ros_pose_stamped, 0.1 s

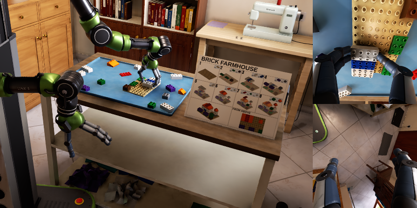R 308 -226 122, 52 -2 -86, 86 -3 52, 126, tips 0 -75 146, 12 74 147, -12 74 147. L 461 496 39, 1 -1 -100, -91 42 -1, 57, tips 0 36 144, 12 -38 146, -12 -38 146. Base. Camera 540 -1130 817, -2 87 -49, 100 6 7
right_pose: {position: {x: 0.3075, y: -0.2265, z: 0.1221}, orientation: {x: 0.692, y: 0.671, z: 0.186, w: 0.193}}
right_gripper: {position: 0.1261}
right_thumb: {thumb_x: 0.0000, thumb_y: -0.0749, thumb_z: 0.1456}
right_index: {index_x: 0.0115, index_y: 0.0737, index_z: 0.1467}
right_middle: {middle_x: -0.0115, middle_y: 0.0737, middle_z: 0.1467}
left_pose: {position: {x: 0.4608, y: 0.4958, z: 0.0393}, orientation: {x: -0.540, y: 0.842, z: -0.005, w: 0.002}}
left_gripper: {position: 0.0570}
left_thumb: {thumb_x: 0.0000, thumb_y: 0.0360, thumb_z: 0.1445}
left_index: {index_x: 0.0115, index_y: -0.0382, index_z: 0.1464}
left_middle: {middle_x: -0.0115, middle_y: -0.0381, middle_z: 0.1463}
base: {forward: 0.0000, left: 0.0000, turn_left: 0.000}

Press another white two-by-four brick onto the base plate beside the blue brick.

right_pose: {position: {x: 0.3074, y: -0.2264, z: 0.1221}, orientation: {x: 0.692, y: 0.670, z: 0.186, w: 0.193}}
right_index: {index_x: 0.0115, index_y: 0.0736, index_z: 0.1468}
right_middle: {middle_x: -0.0115, middle_y: 0.0736, middle_z: 0.1468}
left_pose: {position: {x: 0.4607, y: 0.4970, z: 0.0373}, orientation: {x: -0.540, y: 0.842, z: -0.005, w: 0.003}}
left_gripper: {position: 0.0422}
left_thumb: {thumb_x: 0.0000, thumb_y: 0.0054, thumb_z: 0.1349}
left_index: {index_x: 0.0115, index_y: -0.0112, index_z: 0.1404}
left_middle: {middle_x: -0.0115, middle_y: -0.0120, middle_z: 0.1408}
base: {forward: -0.0002, left: 0.0000, turn_left: 0.000}
